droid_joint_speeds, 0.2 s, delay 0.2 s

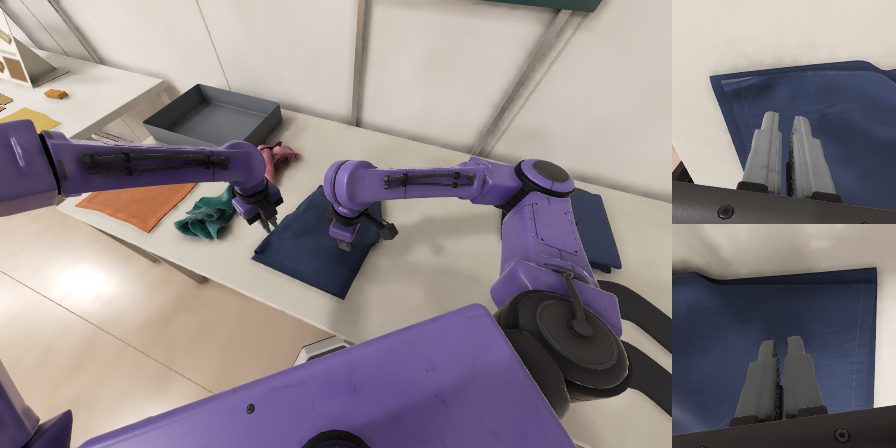R joints 80 49 100 131 -54 -118 70, 361 -124 918, 0 0 -100, -77 64 0, 9. L joints 129 12 45 100 -32 -66 -75, 473 52 914, 0 0 -100, 46 -89 0, 11. Torso joints 712. Base. Head -17 57. Camera 117 -21 1414, 52 -16 -84, -29 -96 0

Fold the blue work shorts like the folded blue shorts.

[-0.19, -0.15, -0.13, -0.08, -0.35, 0.14, -0.01, 0.90, -0.10, -0.23, -0.16, -0.05, -0.03, 0.31, 0.41, 0.91, -0.001, 0.000, 0.000, 0.00, 0.00, 0.00]
